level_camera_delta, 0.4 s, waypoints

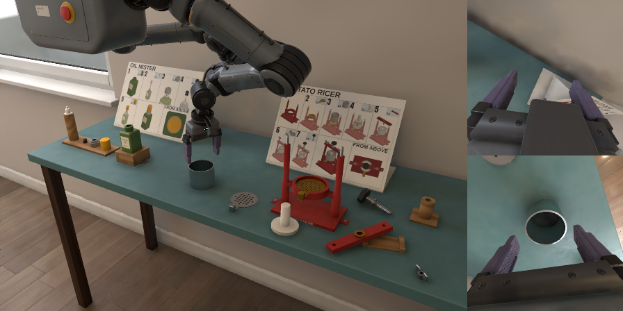R -115 573 1151, -8 99 12, -84 0 -55, 94. L 51 434 1485, 54 81 24, 84 -50 -22, 94. Base. Camera 1549, -1 45 89, 100 2 0

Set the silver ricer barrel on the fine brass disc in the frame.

R495555505500500500500 L500500499 B500500500
